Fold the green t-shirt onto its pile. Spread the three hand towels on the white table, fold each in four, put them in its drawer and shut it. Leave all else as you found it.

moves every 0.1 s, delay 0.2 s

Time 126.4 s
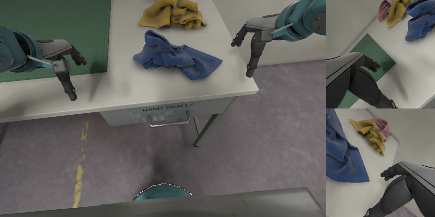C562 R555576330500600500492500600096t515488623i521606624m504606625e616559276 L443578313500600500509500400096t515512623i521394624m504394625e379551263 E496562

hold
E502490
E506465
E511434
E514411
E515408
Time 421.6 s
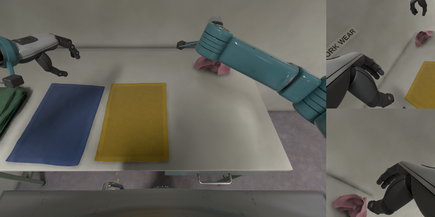C557 R542584376517587547530450581044t515517624i521576626m504576625e588566294 L427579339514594531460534415050t514485624i521421625m504420626e366534247 E500557

B501495500
B502483500
B504468499
B506456498
B506453498
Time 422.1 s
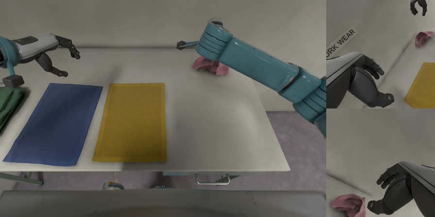C557 R543584376517587547530450581044t515517624i521576626m504576625e588567294 L428579339515594531460534415050t514485624i521421625m504420626e365534247 E500557

B505459499
B504472500
L496501499
hold
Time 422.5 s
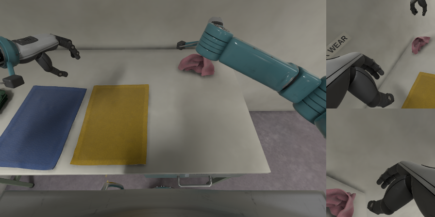C557 R542585376517587547530450581044t515517624i521576626m504576625e586567294 L427579339514594531460534415050t515485624i521421625m504420626e363534247 E500557

hold
hold
hold
hold
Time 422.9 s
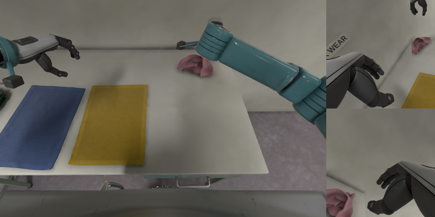C557 R542584376517587547530450581044t515517624i521576626m504576625e589567295 L427579339514594531460534415050t514485624i521421625m504420626e367534247 E500557

hold
hold
hold
hold
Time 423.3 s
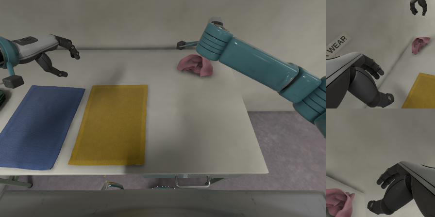C557 R542584376517587547530450581044t515517624i521576626m504576625e589567294 L427579339514594531460534415050t515485624i521421625m504420626e366534247 E500557

R500502500e498506499 L500502500
R500507500e495519497 L500507500e500510500
R500514500e493531496 L500513500e499519500
R500520501e492538497 L500520501e499525500
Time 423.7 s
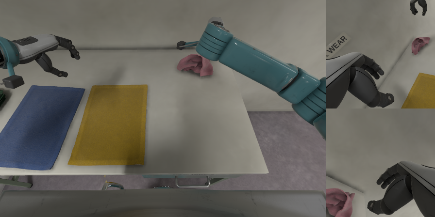C557 R542584376517587547530450581044t515517624i521576626m504576625e588567294 L427579339514594531460534415050t515485624i521421625m504420626e366534247 E500557

R500524501e491541497 L500524501e499527501
R500529501e490543495 L500528501e499528501
R500526500500500500500e492538496 L499526500e499525501
R500522500e494533499 L500522500499500500500e499523501
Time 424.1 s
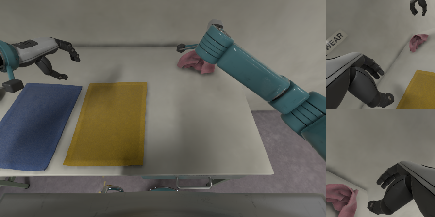C557 R542585375517587546530451582044t515517624i521576626m504576625e585575291 L427580337514594531460534415050t515485624i521421625m504420626e365537245 E500557

R500521500e494532500 L500520500e499522501
R500522500e494532500 L500522500e499523501
R500522500e494532500 L500522500e499522500
R500521500e494532500 L500522500e499522501
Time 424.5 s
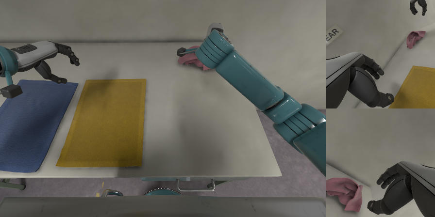C557 R542587372517587546530451582044t515517624i521576626m504576625e582581286 L427582334514594530460533414050t515485624i521421625m504420626e365538243 E500557

R500521500e493532500 L500521501e499522501
R500521500e493531500 L500521500e499521500
R500521500e492531500 L500521500e499520500
R500521500e492532499 L500521500e499520500
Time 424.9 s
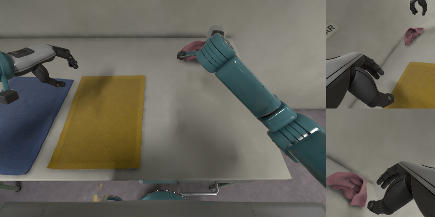C557 R542587368517587546530451582044t515517624i521576626m504576625e580586283 L427582331514594530460533414050t515485624i521421625m504420626e365538240 E500557

R500521500e491532499 L500521500e499519500
R500519500e490531499 L500519500e499518500
R500517499e488531499 L500517499e499517500
R500514499e487531500 L500514499501500500500e499515499
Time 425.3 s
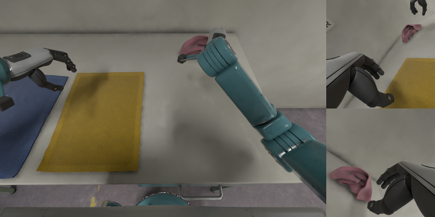C557 R542587364517587546530451582044t515517624i521576626m504576625e576590279 L427581327514594530460533414050t515485624i521421625m504420626e364537236 E500557

R500508500e485524499 L500508499e499510499
R500502500e487513497
Re493504497
hold
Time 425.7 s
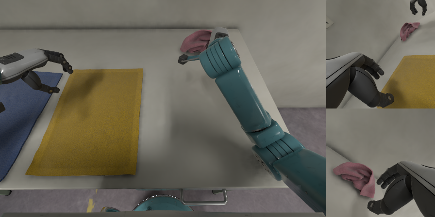C557 R542584360517587546530451582044t515517624i521576626m504576625e571594274 L427579323514594531460534415050t515485624i521421625m504420626e364535232 E500557

hold
hold
Re506498502
Re520489509
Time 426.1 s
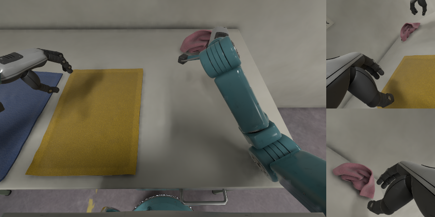C557 R542583360517587547530451582044t515517624i521576626m504576625e569595274 L427579323514594531460534415050t515485624i521421625m504420626e364535232 E500557

Re531480515
R500500500500500500500e534474517
Re532470517
Re528468516
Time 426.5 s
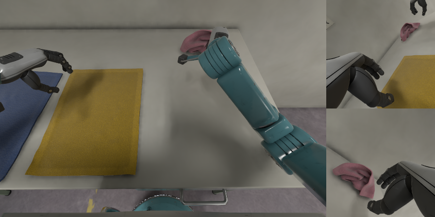C557 R542583360517587547530450581044t515517624i521576626m504576625e576590277 L427578323514594531460534415050t514485624i521421625m504420626e364535232 E500557

Re525467515
Re521465514
Re518464514
Re515463513
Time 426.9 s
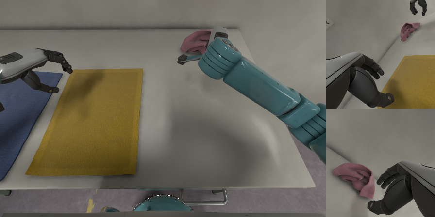C557 R542583360517587547530450581044t515517624i521576626m504576625e588577284 L427578323514594531460534415050t514485624i521421625m504420626e364535232 E500557

Re512463512
R500500500e508462510
Re505469508
R501500500
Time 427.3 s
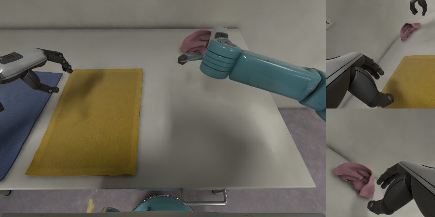C557 R542583360517587547530450581044t515517624i521576626m504576625e595562290 L427578323514594531460534415050t515485624i521421625m504420626e364535232 E500557

hold
hold
hold
R501501505498504502500t500501500
R504503510495507503500t499500500i500499500
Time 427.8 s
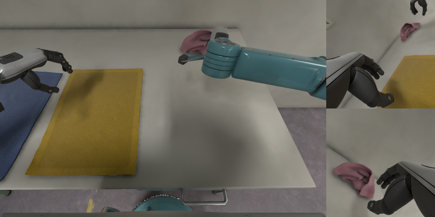C557 R543583360517587547530450581044t515517624i521576626m504576625e596554292 L427578323514594531460534415050t515485624i521421625m504420626e364535232 E500557

R506504514494508504500t500501500m500499500
R507504515494509504500
R508505517494509504500t500505499i500496499m500498499e489496506
R508506519494509504500t500502500i500498500m500498500
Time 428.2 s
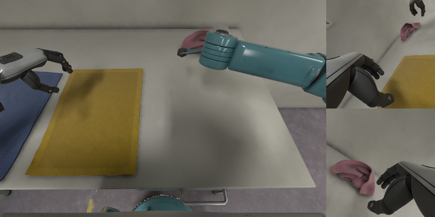C557 R544585364517590540538456581043t515518624i521575626m504576625e593554293 L427578323514594531460534415050t515485624i521421625m504420626e364535232 E500557

R509506520494509505500t500503500i500497500
R509506520494508505500t500500501i500501500
R510506521495508504500
R510506521495508504500i500499500
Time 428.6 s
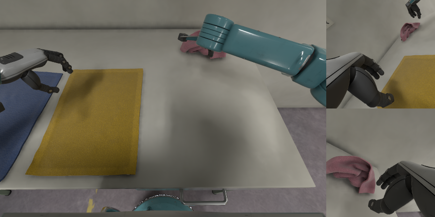C557 R547587371516594529552467579038t515521624i521573626m504574625e588553296 L427579323514594531460534415050t515485624i521421625m504420626e364535232 E500557

R509506520494509504500i500499500m500499500
R508505518494509504500t500502500i499500500
R507505516495508504500t500501500i500499500m500499500
R507504515495508504500t500502499i500499500
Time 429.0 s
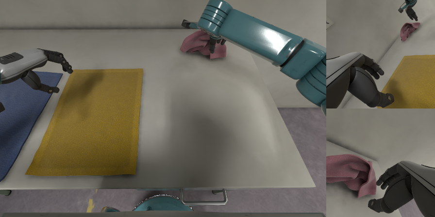C557 R551590379513597519563477574037t515521625i521572625m504573625e580552298 L427579323514594531460534415050t515485624i521421625m504420626e364535232 E500557

R506504513495509504500m500499500
R504503509495508504500m500499500
R502501505497505502500
Rt500499500
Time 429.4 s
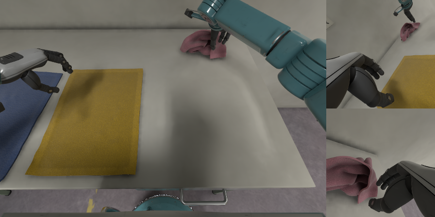C557 R554592385508599509573488567034t515523624i521572625m504572625e570550301 L427579323514594531460534415050t515485624i521421625m504420626e364535232 E500557

hold
R501500500
R501501500
R501505501
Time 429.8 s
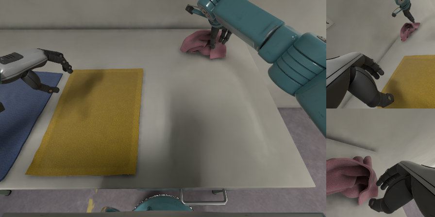C557 R555592387507600506576491564034t515522624i521571625m504572625e566548302 L427579323514594531460534415050t515485624i521421625m504420626e364535232 E500557

R502510503
R503514505
R504516505
R503515504
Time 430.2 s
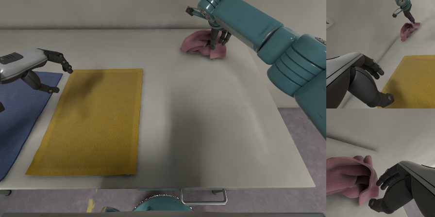C557 R555595387507600506576491564034t515522624i521571625m504572625e565549302 L427579323514594531460534415050t515485624i521421625m504420626e364535232 E500557

R502514503
R501513502
R500512501
R500512500
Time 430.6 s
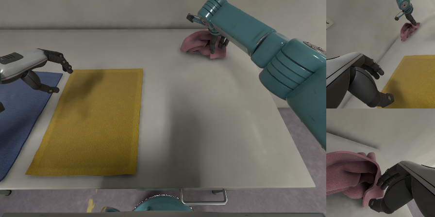C557 R556600389507600506576491564034t515522624i521571625m504572625e562551302 L427579323514594531460534415050t515485624i521421625m504420626e364535232 E500557

R500511500
R500510500
R500508500
R500507500
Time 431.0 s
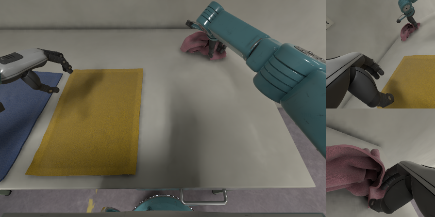C557 R557606389507600506576491564034t515522624i521571625m504572625e560553301 L427579323514594531460534415050t515485624i521421625m504420626e364535232 E500557

R500507500
hold
Rt500500501
hold
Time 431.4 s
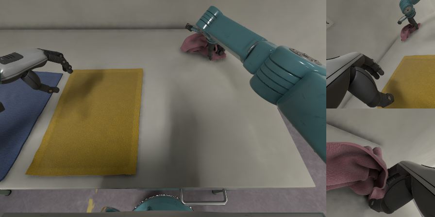C557 R557608389507600506576490564034t515522624i521571625m504572625e559554301 L427579323514594531460534415050t515485624i521421625m504420626e364535232 E500557

hold
Rt500502500i500498500m500499500
Rt501509498i500494499m500496499
Rt501515496i500490498m500494498
Rt501512497m500495499
Rt501511497i500492498m500496499
Rt501506499m500497500
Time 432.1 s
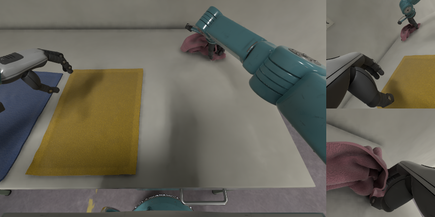C557 R557609389507600506576490564022t516531623i521567625m504568624e558554301 L427579323514594531460534415050t515485624i521421625m504420626e364535232 E500557

Rt501509497i500492498m500496499
Rt500506499
Rt501509497i499491498m500495499
Rt501507498
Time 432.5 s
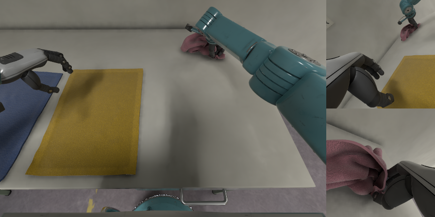C557 R557609389507600507576490564008t516539621i521561623m504564623e558554301 L427579323514594531460534415050t515485624i521421625m504420626e364535232 E500557

Rt501511496i499490497m500495499
Rt501510496
Rt502514494i500488496m500495499
hold
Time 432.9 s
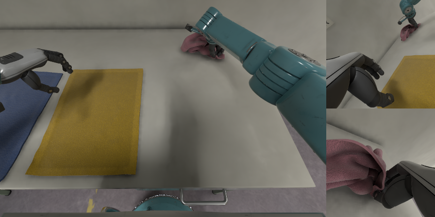C557 R557609389507600507576490564002t516542621i520558623m504559622e558554301 L427579323514594531460534415050t515485624i521421625m504420626e364535232 E500557

Rt503518492i500485495m500494499
Rt503519491i499484494m500494498
Rt503520491m501493498
Rt503521490i499483493
Rt503522490m501493498
Ri500482493m500492497
hold
Rt503523489i498482492m500491496
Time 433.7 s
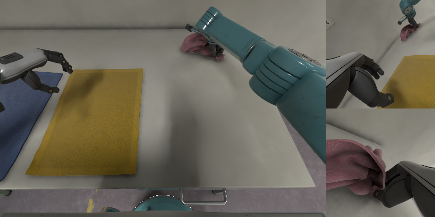C557 R557609389507600507576490564000t516543621i521557624m505557624e558554301 L427579323514594531460534415050t515485624i521421625m504420626e364535232 E500557

Ri497483492
Rm501490496
hold
Ri499486493
Rt504520490m501489495
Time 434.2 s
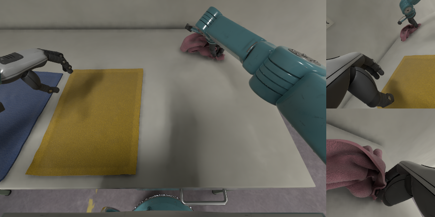C557 R556609389507600507576490564000t515547620i521552623m504558625e558554301 L427579323514594531460534415050t515485624i521421625m504420626e364535232 E500557

hold
Ri494490495
Ri495493497m500493497
Rt503512494
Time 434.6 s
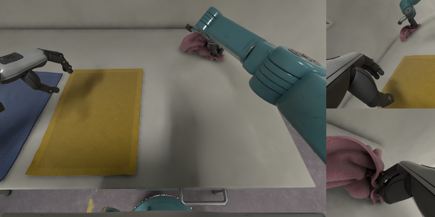C557 R557609389507600506576490564000t516555618i525546621m505553623e558554301 L427579323514594531460534415050t515485624i521421625m504420626e364535232 E500557

Ri498490495
Ri498489495
R500500499t504512493m501492497
R500497498500499500500
R500493497501499499500t504513493
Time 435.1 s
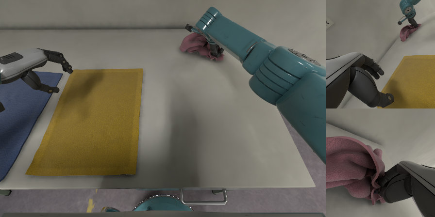C557 R556609389507600506576490564000t514555618i522547622m504553623e558554301 L427579323514594531460534415050t515485624i521421625m504420626e364535232 E500557

R500491497i498488494
R499488497501499499500m501492496
R499487497e512494501 L500500500
R500486496501499499500
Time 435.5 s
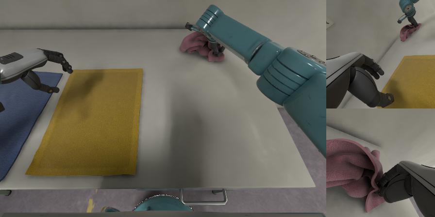C557 R556606388508599508575489565000t514556618i521547622m504553624e563554301 L427579323514594531460534415050t515485624i521421625m504420626e364535232 E500557

R499485496
R499485495500499499500m501491496
R499485495501498498500
R498484494501497498500
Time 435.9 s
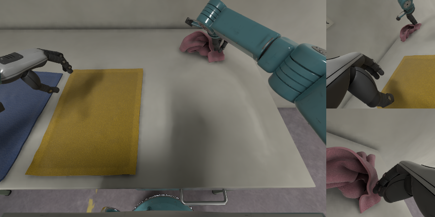C557 R556600387509599509574487566000t514556618i521547622m504553624e568552301 L427579323514594531460534415050t515485624i521421625m504420626e364535232 E500557

R498481491502496498500t504513492
R497479488502495498500t503506496i499493497m501494497
R497477486502494498500t501499499i500497500m500497499
R496475484502494498500t500492502i501502503m500499500
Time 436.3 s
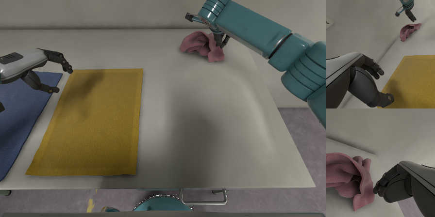C557 R555592383512599512570483569000t514556618i521547622m504553624e574551300 L427579323514594531460534415050t514485624i521421625m504420626e364535232 E500557

R496474482502494498500t499488503i501506504m500501501
R496475482502494498500t499489503m500502501e519490496
R496476482501494498500t498490502i501505501m500502501
R496478483501494498500i502505501m500502501
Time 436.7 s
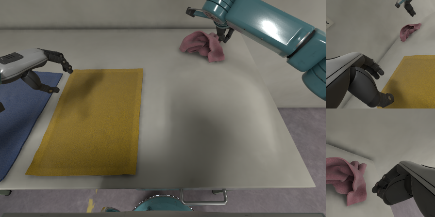C557 R554581376513598517563478574000t514551618i523549625m503551624e583549299 L427579323514594531460534415050t515485624i521421625m504420626e364535232 E500557

R496479484502494498500t498491502
R497483486502494498500t497491502
R497486490502494498500i502507502
R498491494501495499500i503508502
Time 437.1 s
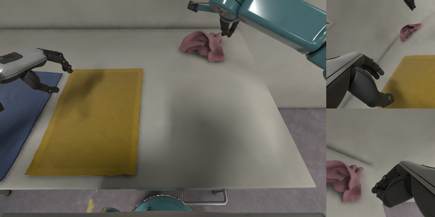C557 R552573370515597521556474578000t514550617i523547625m504550624e589545297 L427578323514594531460534415050t514485624i521421625m504420626e364535232 E500557

Rt496492502
R500500499t496482503i503507502m500501502
Rt496484503
hold
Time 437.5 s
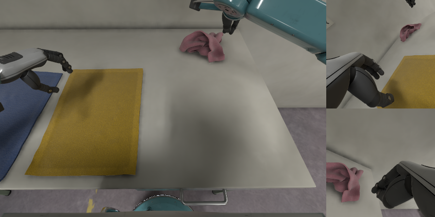C557 R551569367515596524551472582000t514548617i524547625m504550624e592544296 L427578323514594531460534415050t515485624i521421625m504420626e364535232 E500557

Rt499493502i501504501
R500501501500501500500t501500502i500509502m500507500
R501504504499504501500t502501502
R502507507497506503500t502499502i499509501m500508500
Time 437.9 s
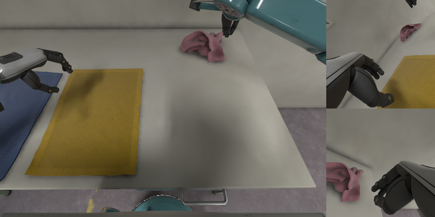C557 R551569367515596524551472581003t510533620i525551626m504551626e592544296 L427578323514594531460534415050t514485624i521421625m504420626e364535232 E500557

R503509509496507504500t502499502i499508501
R503510509497507504500t502498501i500509501m500504500
R504511510497508503500t502498501i499505499m500504500
R504512511497508503500i499505499m500502500
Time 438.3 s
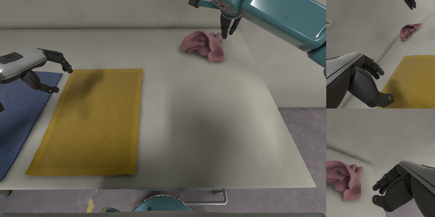C557 R552572370513598518559478578011t513532623i523556627m504560625e589545297 L427578323514594531460534415050t515485624i521421625m504420626e364535232 E500557

R504513512497507503500t501496501i499509499m500504500
R504514513497507503500t500498501i500505499m500502500
R504514513497508503500t501495501i499506499m501506500
R504515512497508503500t501498501i499501499m501502500
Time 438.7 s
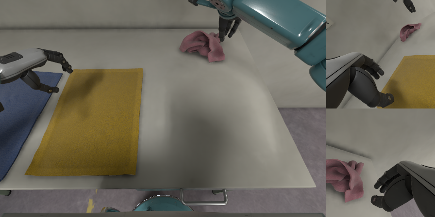C557 R554576374510599513567484572017t514530623i522562627m504563625e584546299 L427578323514594531460534415050t515485624i521421625m504420626e364535232 E500557

R504515512497507503500t501494500i499506499m500506500
R504515512497507504500t500498500i500502500m500502500
R503514511497507503500t500493500i500507500m500506500
R503514510498507503500t500498500i500502500m500502500
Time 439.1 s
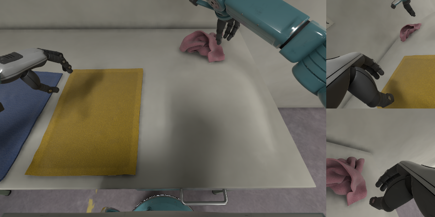C557 R555584380506600506576491564029t515525624i521569625m504569625e577547301 L427578323514594531460534415050t514485624i521421625m504420626e364535232 E500557

R503514508498508503500t500493500i500507500m500507500
R503514507497507503500t500498500i500502500m500502500
R502513506498504502500t500495500i500504500m500504500
R502513505
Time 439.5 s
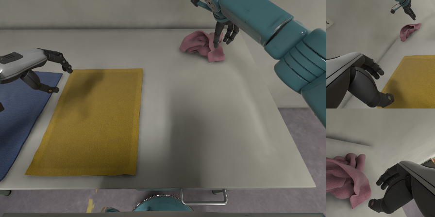C557 R556590383501600501583498555040t515520624i521574625m504575626e568547302 L427578323514594531460534415050t515485624i521421625m504420626e364535232 E500557

R502514504
R502514503
R501513503
R501512502
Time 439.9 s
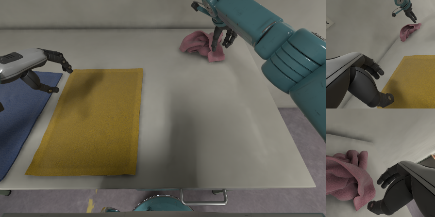C557 R557595385500600500585500553045t515516624i521577625m504577626e562547302 L427578323514594531460534415050t515485624i521421625m504420626e364535232 E500557

R500512502
R500512501
R500512500
R500512500
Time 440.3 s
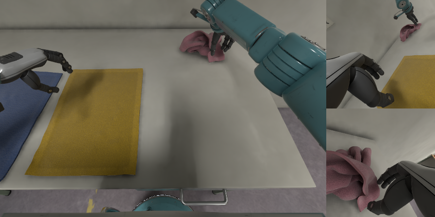C557 R557601386500600500584500554046t515516624i521577625m504577626e559548302 L427578323514594531460534415050t515485624i521421625m504420626e364535232 E500557

R500511500
R499510500
R500510500
R500510500
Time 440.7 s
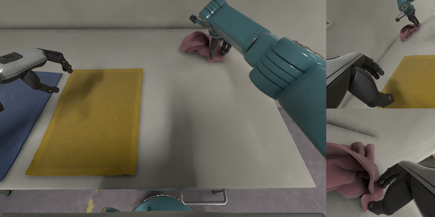C557 R558606386500600500584500553046t515516624i521577625m504577626e557550302 L427578323514594531460534415050t515485624i521421625m504420626e364535232 E500557

R500509500
R500509500i500501500m500501500
hold
R500508499
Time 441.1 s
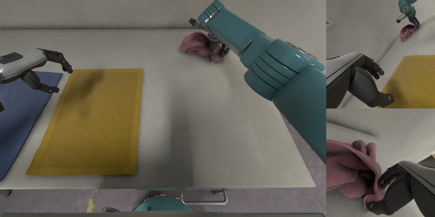C557 R558608387501600501585498553045t515516624i521576625m504576625e555551302 L427578323514594531460534415050t515485624i521421625m504420626e364535232 E500557

Rm500502501
R500508499
Ri501502501
Rm501503501
